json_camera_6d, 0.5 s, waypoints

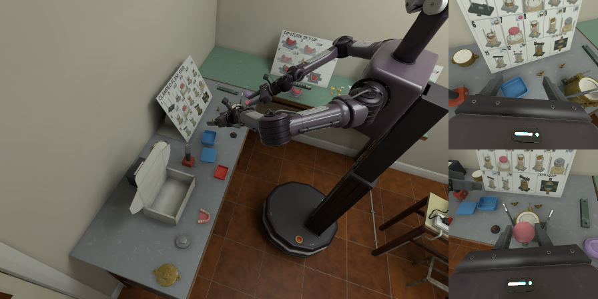R 144 -272 1356, -82 33 47, 4 -78 62, 49. L -44 -157 1247, -61 -4 79, 67 -55 50, 86. Base. Camera 1039, 8 -62 -78
{"right": {"position": [0.144, -0.272, 1.356], "rotation": [-0.575, -0.530, -0.623, 0.045, -0.781, 0.623], "gripper": 0.049}, "left": {"position": [-0.044, -0.157, 1.247], "rotation": [-0.411, -0.837, -0.361, 0.673, -0.546, 0.499], "gripper": 0.086}, "base": [0.000, 0.000, 0.000]}

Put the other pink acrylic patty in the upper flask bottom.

{"right": {"position": [0.087, -0.268, 1.386], "rotation": [-0.574, -0.531, -0.623, 0.043, -0.780, 0.624], "gripper": 0.038}, "left": {"position": [-0.045, -0.158, 1.248], "rotation": [-0.412, -0.837, -0.360, 0.673, -0.546, 0.499], "gripper": 0.086}, "base": [0.000, 0.000, 0.000]}
